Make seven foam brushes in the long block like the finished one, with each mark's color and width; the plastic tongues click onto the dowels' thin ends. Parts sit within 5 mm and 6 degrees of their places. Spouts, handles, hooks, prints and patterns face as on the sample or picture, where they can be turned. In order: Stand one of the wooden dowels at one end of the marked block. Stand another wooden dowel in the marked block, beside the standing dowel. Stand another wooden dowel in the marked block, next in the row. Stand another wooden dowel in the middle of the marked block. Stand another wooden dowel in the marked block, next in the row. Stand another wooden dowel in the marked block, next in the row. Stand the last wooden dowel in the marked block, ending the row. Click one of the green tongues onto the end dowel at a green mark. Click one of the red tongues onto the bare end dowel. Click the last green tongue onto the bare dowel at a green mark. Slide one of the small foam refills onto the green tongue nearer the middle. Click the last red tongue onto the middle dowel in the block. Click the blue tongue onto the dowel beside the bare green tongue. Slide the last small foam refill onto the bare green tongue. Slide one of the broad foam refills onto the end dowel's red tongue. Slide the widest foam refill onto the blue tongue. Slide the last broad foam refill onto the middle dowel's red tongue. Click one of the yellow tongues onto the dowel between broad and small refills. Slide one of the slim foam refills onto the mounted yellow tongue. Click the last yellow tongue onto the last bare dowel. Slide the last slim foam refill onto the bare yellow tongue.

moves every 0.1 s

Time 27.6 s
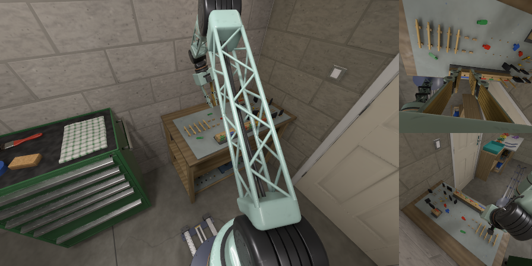C544 R521655486534591477582483554026e511519404

R482525510487504500500
R488528509489504500500
R490532508490504501500
R492531508491504501500
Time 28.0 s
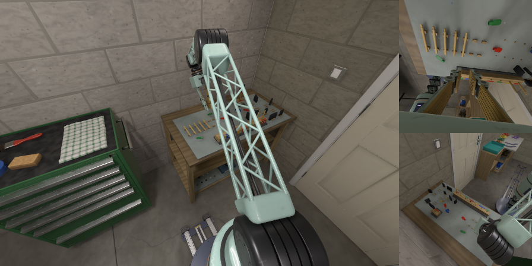C544 R514665490532586460585493552026e508547417

R495536508492504502500
R495544507493503502500
R497548504495502501500
R499550503
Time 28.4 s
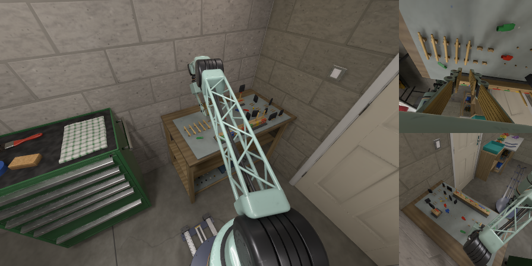C544 R512682492528582450588500548026e508576424

R501542501
R501530501
R500517501
R500507501
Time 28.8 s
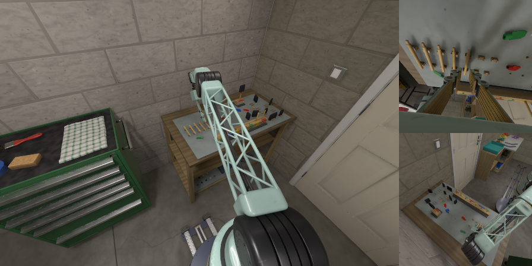C544 R512695493528581449588500548026e508588426

R500502501501500501500
R500500500
hold
hold
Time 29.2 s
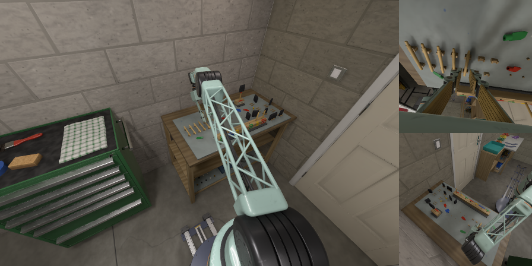C544 R512696493527582450588500548026e509587426

hold
R500504500
R500509500
R500515500
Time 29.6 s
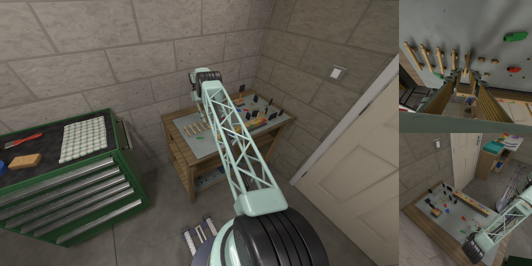C544 R512697493527582450588500548026e508588426

R500517500
R500515500
R500511500
R500506501
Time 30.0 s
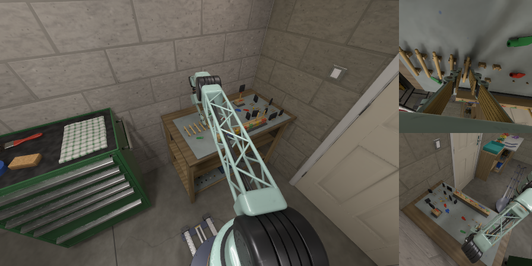C544 R512703493527582450588500548026e508593426

R500504500
R500502500
hold
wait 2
R500500500500500500474
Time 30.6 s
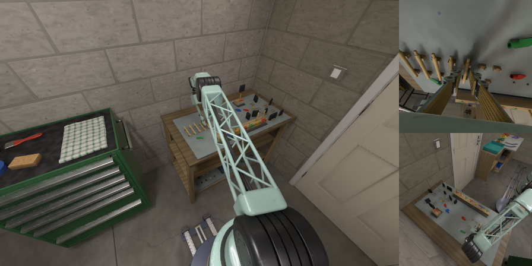C544 R512704493527582450588500548026e508594426

hold
hold
hold
hold
